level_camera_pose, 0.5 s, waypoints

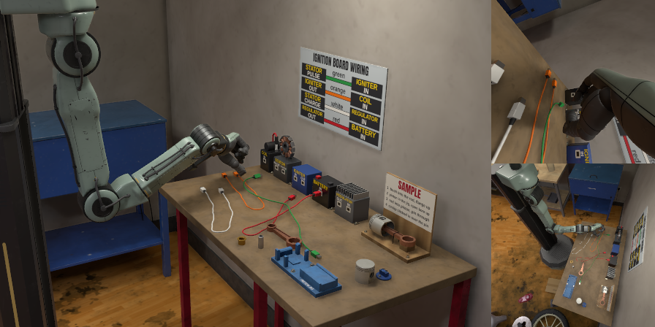R -7 668 1779, 60 75 26, -9 -26 96, 15, tips 22 32 129, 23 80 130, 8 53 89, -13 49 79. Base. Camera 734, 0 35 94, 100 0 0
R498667695560575526491474596015t500500500i500500500m500500500r500500500 B500500500

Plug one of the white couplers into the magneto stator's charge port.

R486665682536590524539462584015i500501500
